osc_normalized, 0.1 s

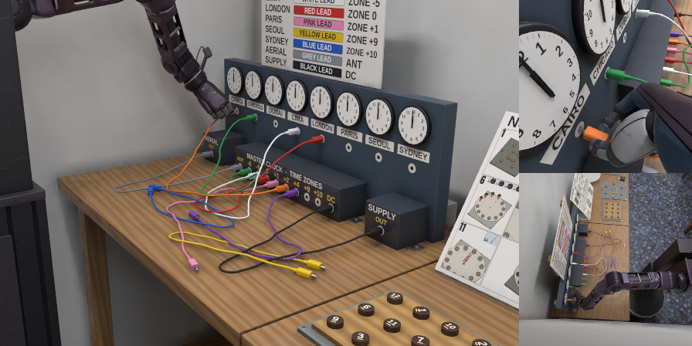R 138 -739 134, 28 -67 -69, -94 -3 -35, 3, tips 13 27 104, 13 49 105, 6 37 55, -9 35 49, -18 34 44. Base. Camera -1214 194 492, 76 -58 -31, -61 -79 0

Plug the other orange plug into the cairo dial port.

[0.001, 0.000, 0.007, 0.000, 0.000, 0.000, 1.00, 0.006, 0.033, -0.016, 0.009, -0.034, -0.019, 0.000, 0.000, 0.000, 0.000, 0.000, 0.000, 0.000, 0.000, 0.000, 0.000, 0.000, 0.000]
